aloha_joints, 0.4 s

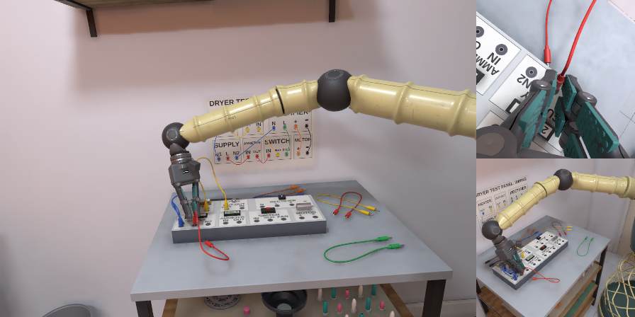R joints 101 5 61 55 140 85 63, 851 111 84, -40 18 -90, 40 92 0, 10. Torso joints 530. Camera 176 597 499, 66 -68 -30, -73 -68 -6
[1.771, 0.079, 1.065, 0.962, 2.444, 1.489, 1.107, 0.09, 0.530]

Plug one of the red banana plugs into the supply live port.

[1.873, 0.089, 0.993, 1.123, 2.301, 1.307, 1.210, 0.00, 0.530]
